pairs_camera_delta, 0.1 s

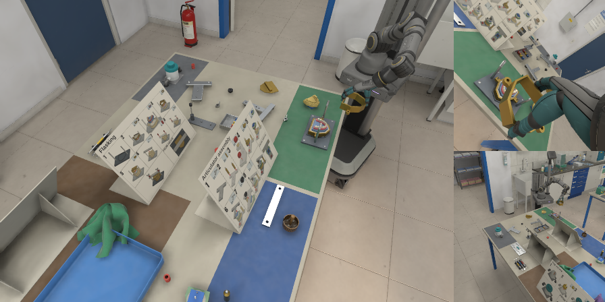R 548 -209 1253, 1 64 77, -94 -25 22, 81, tips 12 -4 105, 18 95 100, 4 92 104. Base. Camera 1032, -1 -64 -77

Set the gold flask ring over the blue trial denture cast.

position x=-63 y=+3 z=+9 rotation rx=-0.5 ry=-3.2 rz=-3.8 grip=-11 thumb thumb_x=+0 thumb_y=+25 thumb_z=+2 index index_x=+0 index_y=-12 index_z=+4 middle middle_x=+1 middle_y=-12 middle_z=+2 | base forward=+0 left=+0 turn_left=+0.0
